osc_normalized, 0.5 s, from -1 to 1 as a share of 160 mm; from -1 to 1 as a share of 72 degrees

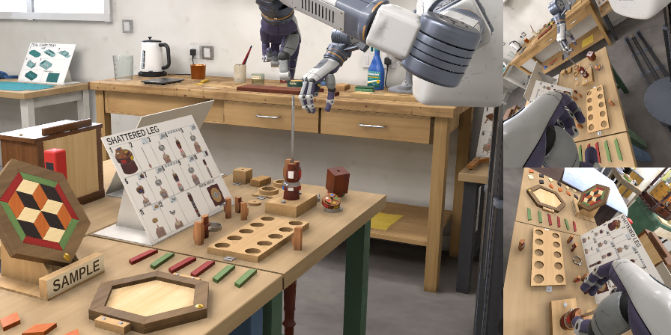R 365 -283 295, -3 5 -100, 81 58 0, 38, tips 15 21 124, 23 74 125, 6 76 125, -10 40 66, -22 39 60. L 400 330 434, 0 0 -100, 3 100 0, 23, tips 16 -21 107, 17 -73 108, 6 -44 74, -10 -40 66, -21 -39 59. Base. Camera 280 1686 587, 14 -96 -23, -99 -14 0

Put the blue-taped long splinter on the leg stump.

[0.433, 0.484, -0.308, 0.019, 0.016, -0.146, 0.55, 0.007, 0.040, -0.011, 0.000, -0.033, -0.005, 0.000, -0.034, -0.005, -0.001, 0.000, -0.010, 0.004, 0.001, -0.014, 0.000, 0.000, 0.000, 0.000, 0.000, 0.000, 0.53, 0.000, 0.000, 0.000, 0.000, 0.000, 0.000, 0.000, 0.000, 0.000, 0.000, 0.000, 0.000, 0.000, 0.000, 0.000, 0.000, 0.000, 0.000]
